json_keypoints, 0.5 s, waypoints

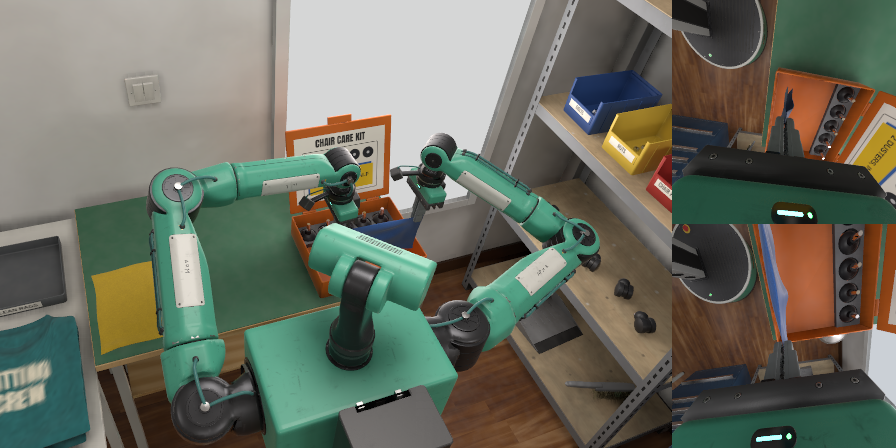R 482 -385 1065, 0 7 -100, 100 1 0, 3. L 483 -171 1071, -1 -8 -100, 100 0 -1, 3. Base. Camera -434 291 2137, 63 -31 -71, -36 -93 9
{"right": {"points": [482.6, -393.9, 1184.3, 470.9, -385.2, 1064.7, 493.7, -384.9, 1064.6]}, "left": {"points": [483.7, -160.8, 1190.1, 494.4, -170.8, 1070.4, 471.7, -170.9, 1070.6]}, "base": [0.0, 0.0, 0.000]}

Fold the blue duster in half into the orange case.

{"right": {"points": [482.6, -392.9, 1184.1, 469.4, -384.3, 1064.5, 495.1, -384.0, 1064.4]}, "left": {"points": [483.9, -159.0, 1190.1, 496.0, -169.1, 1070.5, 470.3, -169.2, 1070.6]}, "base": [0.1, 0.0, 0.000]}
